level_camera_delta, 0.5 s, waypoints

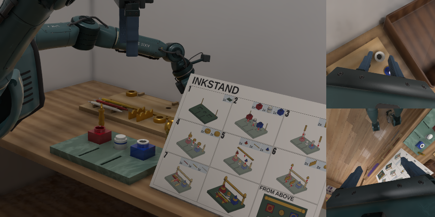R -60 211 1020, 0 100 0, -18 0 98, 110. L 151 552 1695, 53 85 4, 9 -1 -100, 45. Base. Camera 613, 1 32 95, 100 -3 0

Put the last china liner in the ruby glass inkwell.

R500500500 L501520500502499500500
